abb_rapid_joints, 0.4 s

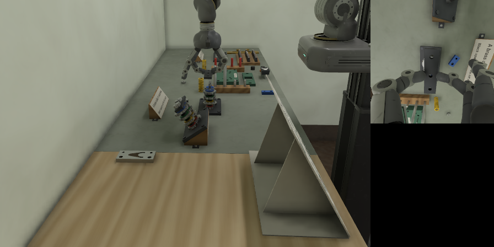R joints -8 30 -23 118 9 42 -42, 516 -94 175, 0 0 -100, 100 5 0, 23, tips 0 -27 160, 30 95 176, 0 19 161, -30 97 176. Torso joints 866. Base. Camera 411 1360 552, 13 -91 -38, -99 -13 -3
MoveAbsJ [-8.0,29.7,-23.0,118.4,8.9,41.7,-41.9], vmax, fine, tool0;
g_MoveTo 23.0;
Set_thumb [0.0,-27.1,159.6];
Set_index [30.3,94.7,176.2];
Set_middle [0.0,19.2,161.1];
Set_ring [-30.3,97.0,175.7];
Set_torso [866.1];
Set_base [0.0,0.0,0.0];

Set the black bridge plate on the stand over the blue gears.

MoveAbsJ [-1.7,33.8,-22.6,117.2,12.8,38.8,-49.3], vmax, fine, tool0;
g_MoveTo 8.3;
Set_thumb [0.0,-11.7,151.4];
Set_index [30.3,94.3,176.4];
Set_middle [0.0,-3.7,147.9];
Set_ring [-30.3,96.7,175.9];
Set_torso [867.6];
